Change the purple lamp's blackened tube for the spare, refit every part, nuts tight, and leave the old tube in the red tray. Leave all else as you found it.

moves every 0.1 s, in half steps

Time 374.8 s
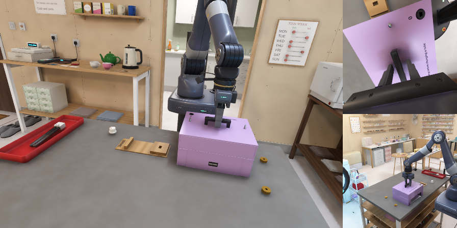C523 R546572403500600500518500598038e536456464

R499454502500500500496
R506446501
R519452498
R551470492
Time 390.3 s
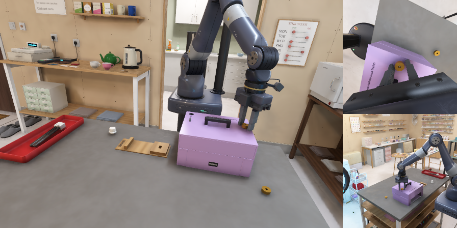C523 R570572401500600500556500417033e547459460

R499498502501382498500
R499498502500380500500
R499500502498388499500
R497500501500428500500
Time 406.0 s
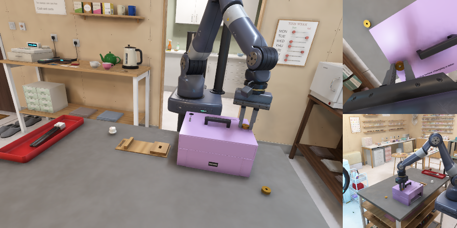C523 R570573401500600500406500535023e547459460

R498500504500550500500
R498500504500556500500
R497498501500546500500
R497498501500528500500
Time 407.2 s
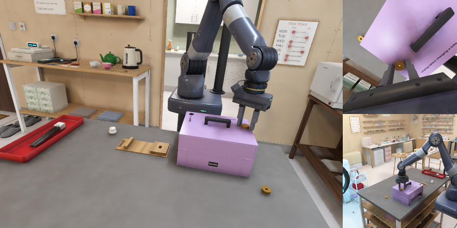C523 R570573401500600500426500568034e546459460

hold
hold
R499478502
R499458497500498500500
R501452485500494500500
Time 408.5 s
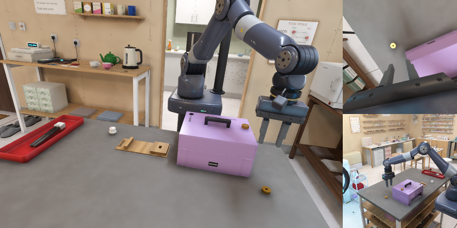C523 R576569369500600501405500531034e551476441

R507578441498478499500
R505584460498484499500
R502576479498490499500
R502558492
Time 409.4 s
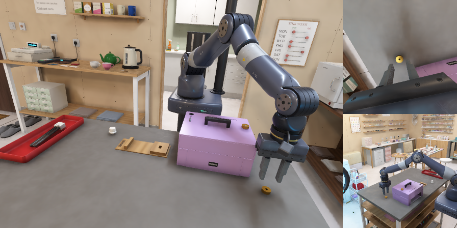C523 R577592358500600500402500518034e554494429

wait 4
R500498504
hold
hold
hold
R499512502
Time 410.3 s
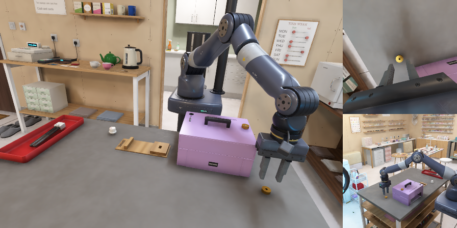C523 R578592359500600500402500518034e554494430

R499528502500498500500
R501544503
R499546502
R498540504
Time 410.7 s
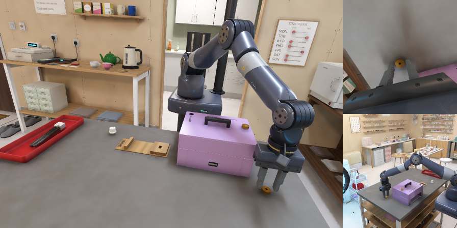C523 R578601359500600501402500517034e554499427

R498526504
R498512504
hold
hold
R499498502498500499484
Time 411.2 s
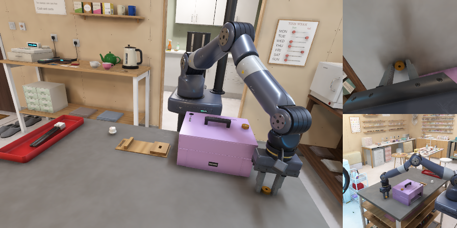C523 R578604359500600500402500517034e555501427

hold
R499498502500500500500
hold
hold
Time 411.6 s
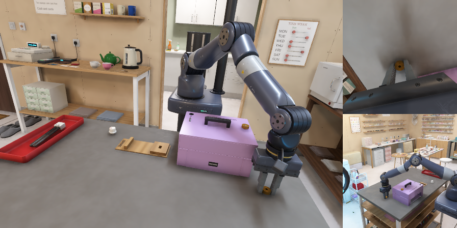C523 R578604359500600500402500517024e555501427

hold
R499476502
R498452504
R495426506500494500500
R487410512500486500500
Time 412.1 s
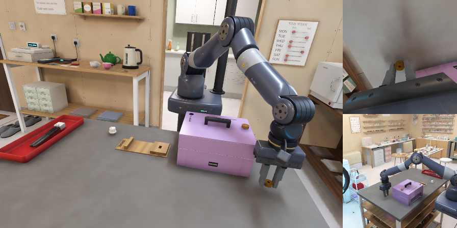C523 R577595359500600500401500516024e554495429

R480400517500474500500
R471402526500462500500
R461408536502448501500
R453416544502436501500
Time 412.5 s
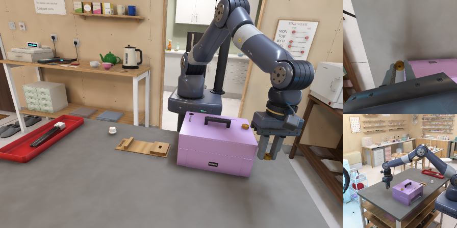C523 R572575364500600500401500488024e549480437

R445424551500424500500
R440434557501416498500
R435444561503408499500
R433452562502404501500
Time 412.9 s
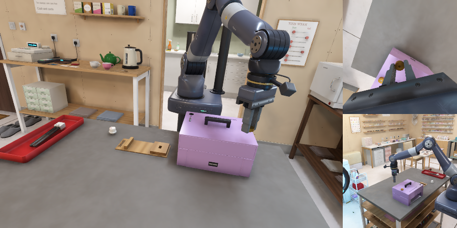C523 R559561376501600500426500433024e542466450

R431462566500402500500
R431468566500400500500
R431476566500400500500
R431484566502400501500
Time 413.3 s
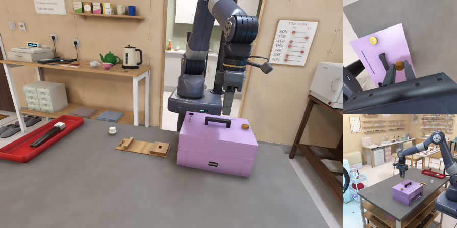C523 R545554389500600500490500400024e534456463

R429490565500400500500
R432496564500402500500
R435502561500406500500
R441508555502414501500
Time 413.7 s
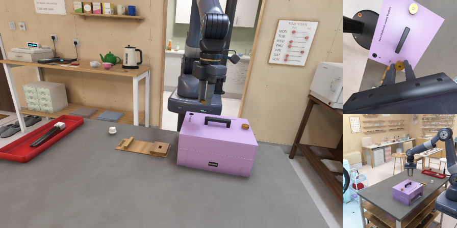C523 R530553403500600500559499419024e529451475

R453516544502432501500
R466522532500450500500
R482526518500472500500
R492524507
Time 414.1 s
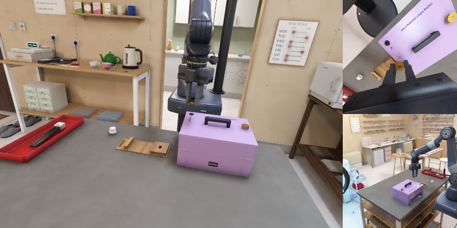C523 R522558410500600500585500447024e527450477

R497516501
hold
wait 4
R500500500
hold
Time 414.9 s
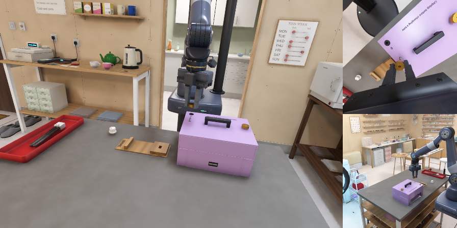C523 R522560409500600500585500447024e527450476

hold
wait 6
R497518501
R498538499
R498540499
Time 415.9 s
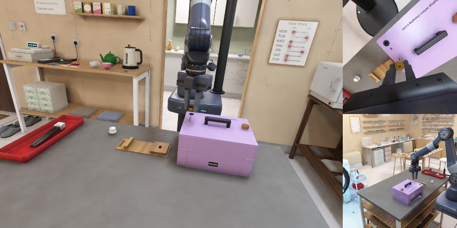C523 R522564409500600501585500447024e526451473

R500532500
R499518502
hold
hold
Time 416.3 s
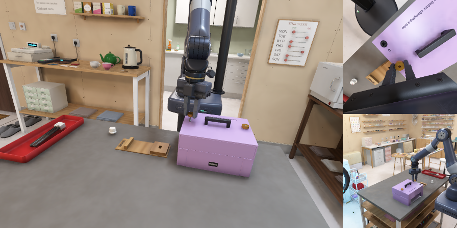C523 R522569409500600500585500447024e526453470

hold
R499500502
R499502502500498500500
R499504502
R499506502
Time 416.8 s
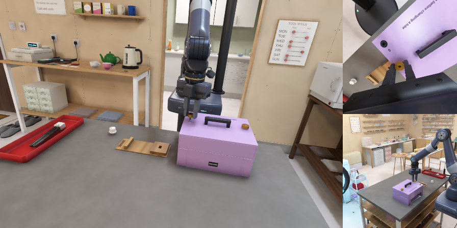C523 R522570409500600500585500448024e526453470

R499510502
R499510502
R499510502
R499510502
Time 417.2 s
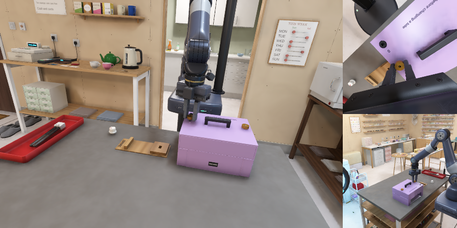C523 R522572409500600500585500448024e526453468

R499512502
R501512503
R499510502
R499498502
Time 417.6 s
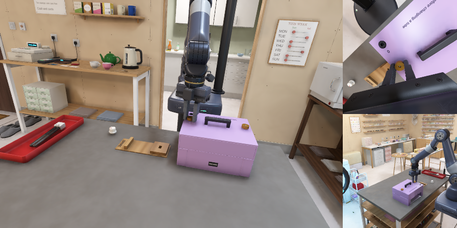C523 R522573409500600500585500448024e526454467

hold
hold
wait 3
R499500502500548500500
R498500504500598500500
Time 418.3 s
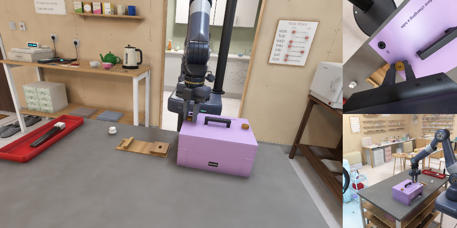C523 R522573409500600500578500437024e526454468

R498500504499618502500
R500500504499620502500
R500500504500620500500
R500500504500620500500
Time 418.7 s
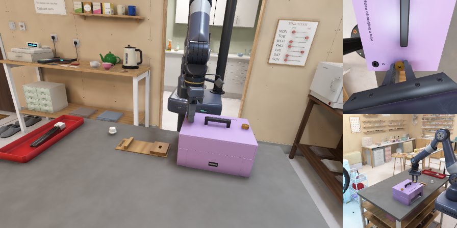C523 R522573409500600500511500401024e526454468

R500500504500618500500
R500500504500618500500
R502500505500620500500
R502500505500620500500
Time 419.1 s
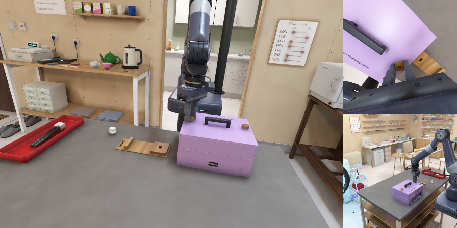C523 R522573410500600500423500437024e526454468

R502500505500620500500
R503500504500620500500
R503500504500618500500
R503500504500618500500
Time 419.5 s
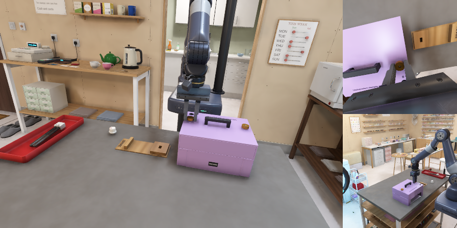C523 R522573410500600500402500520024e526453468

R503500504500620500500
R503500504500620500500
R502500501500618500500
R500500500500618500500
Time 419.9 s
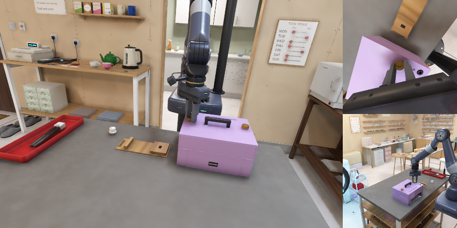C523 R523573410500600500453500588023e526454468

R500500500500620500500
R500500500500620500500
R499500502500618500500
R497500501502620501500
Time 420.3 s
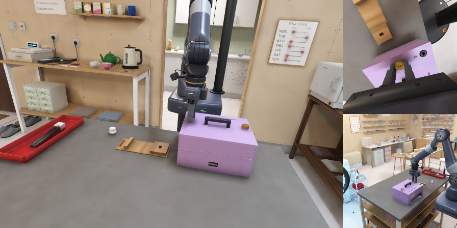C523 R523573409500600500539500592023e526454468

R496500503502618501500
R498500504499612502500
R498500504500570500500
R500500504500526500510
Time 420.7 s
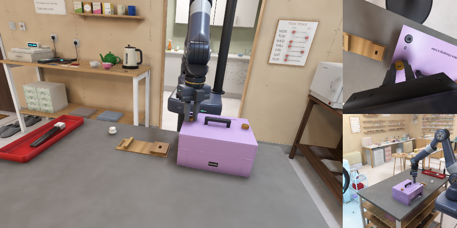C523 R523573409500600500591500542023e526454467

R500500504500504500509
hold
R499498502500500500500
R499498502500492500500
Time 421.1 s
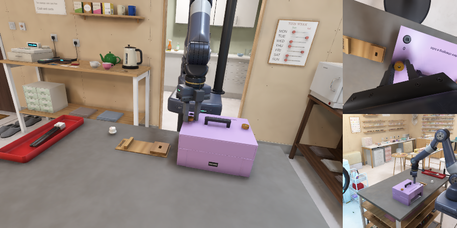C523 R523573409500600500592500540032e526454468

R499496502500450500500
R498494504500406500500
R498496504500386500500
R498498504501380498500
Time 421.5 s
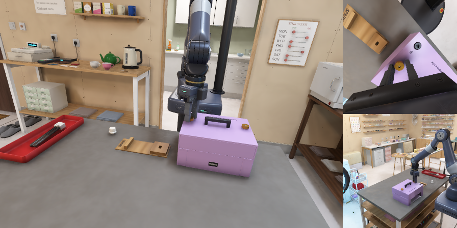C523 R523572410500600500555500583032e526453468

R499500502501382498500
R497500501500380500500
R499500502500380500500
R499498502500380500500
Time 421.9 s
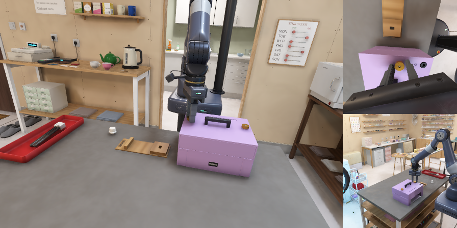C523 R522572410500600500471500596032e526453468

R499498502501380498500
R499500502501382498500
R500500500500382500500
R499500502500380500500
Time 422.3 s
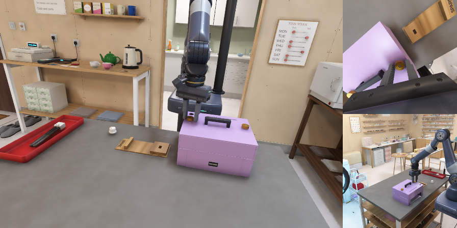C523 R522572409500600500407500537032e526453468

R499498502500382500500
R499498502501382498500
R499500502501380498500
R499500502500382500500
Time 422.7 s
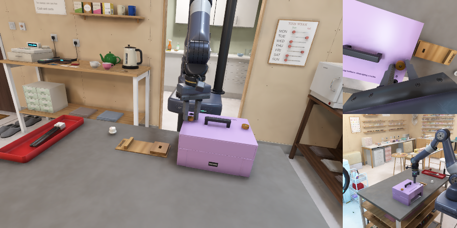C523 R522572410500600500412500452032e526454468

R499500502500380500500
R500498500500380500500
R500498500501380498500
R499498502501380498500
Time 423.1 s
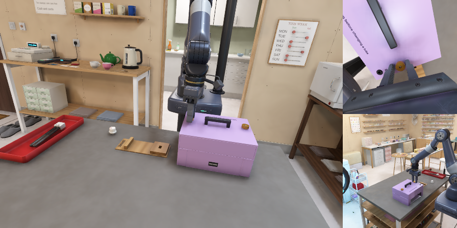C523 R523572409500600500482500402032e526454468

R497500501498382499500
R499500502498380499500
R499498502500382500500
R499498502500390500500
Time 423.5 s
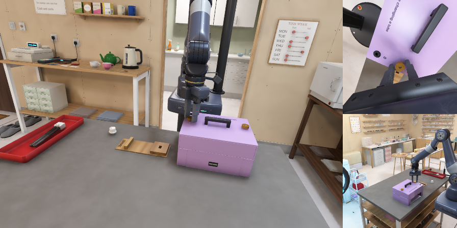C523 R522572410500600500565500424032e526453468

R499500502500430500500
R499500502500474500487
hold
hold
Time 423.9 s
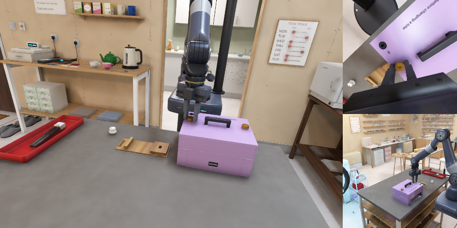C523 R522572410500600500585500448025e526453468

hold
hold
R500498500500502500495
hold
hold
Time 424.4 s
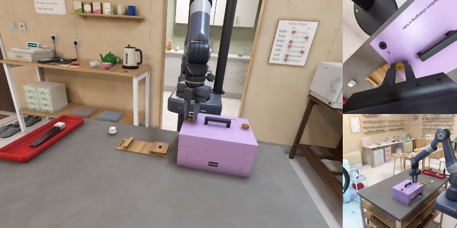C523 R522572410500600500585500447024e526454468

R499500502500548500500
R499500502500598500500
R499500502500618500500
R499500502500620500500
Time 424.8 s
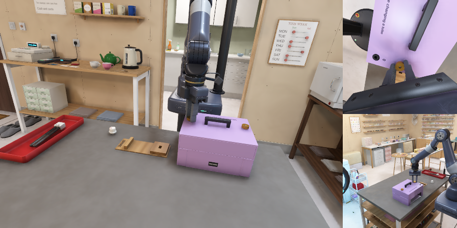C523 R523572409500600500533500406024e526454468

R499500502499620502500
R499500502499620502500
R498500504500620500500
R498500504500620500500
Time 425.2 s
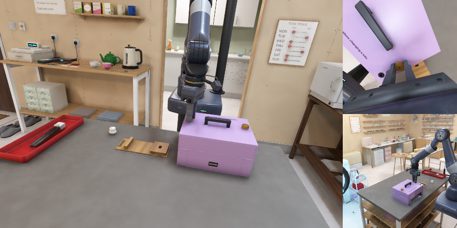C523 R522573409500600500447500415024e526454468

R498498504500618500500
R500498504500618500500
R500498504500620500500
R501498503500620500500
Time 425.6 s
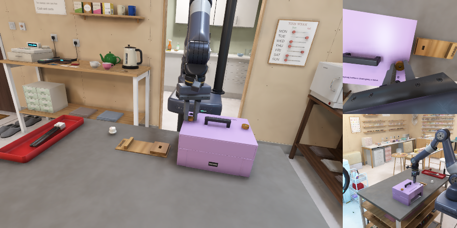C523 R522573409500600500401500487023e526453468

R501498503500620500500
R501498503500618500500
R501498503500618500500
R501498503500620500500
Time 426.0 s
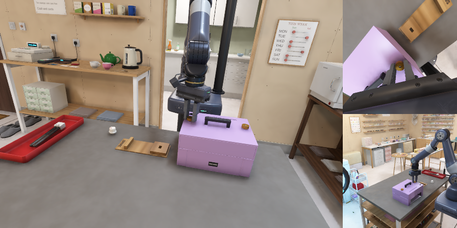C523 R522573409500600500420500560023e526454468

R501498503500618500500
R501498503500618500500
R501498503500620500500
R501498503500618500500
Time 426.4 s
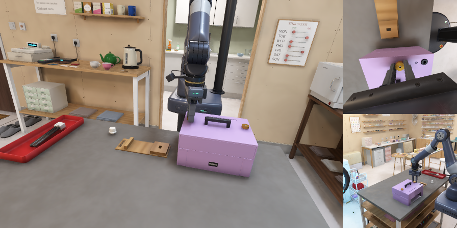C523 R522573409500600500507500600023e526454468

R501498503500618500500
R501498503500618500500
R501498503500620500500
R501498503500612500500
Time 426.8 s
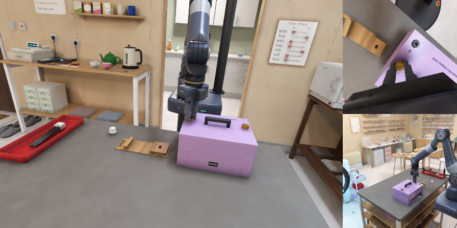C523 R522573409500600500581500559023e526454468

R501498503502572501500
R501498503502528501510
R501498503500504500509
hold
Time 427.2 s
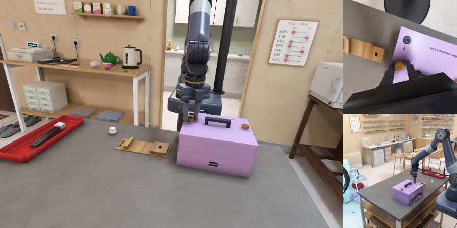C523 R522573409500600500592500540032e526454468

hold
R499500502500492500500
R499500502500450500500
R499500502500406500500
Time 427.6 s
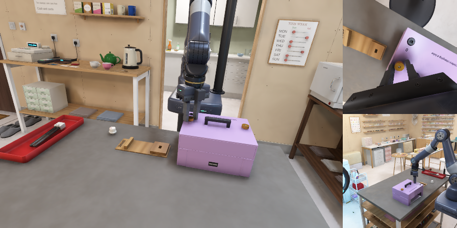C523 R523573410500600500579500562032e526454468

R499498502500386500500
R499498502500382500500
R499500502500380500500
R500500500501380498500
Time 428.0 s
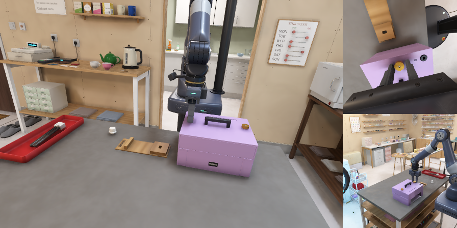C523 R523573410500600500502500600032e526454468

R500500500501382498500
R499498502500382500500
R499498502500380500500
R499498502501380498500
